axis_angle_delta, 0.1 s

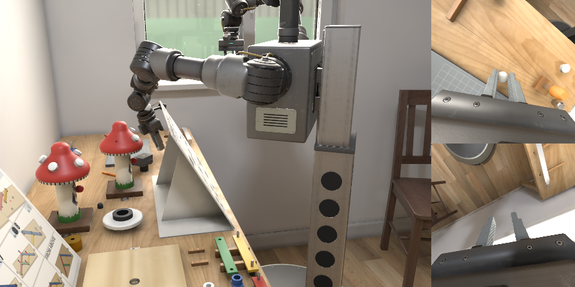R 379 -457 313, 0 0 -100, 96 29 0, 33. L 553 -69 41, -22 -27 -94, -80 59 1, 21. Camera -170 1272 518, 33 -90 -30, -94 -34 -1

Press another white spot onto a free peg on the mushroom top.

right position: 0.0 0.1 0.0
left position: 0.7 3.6 2.9; rotation: 0.06 0.36 0.93 8.1; gripper: 0.0
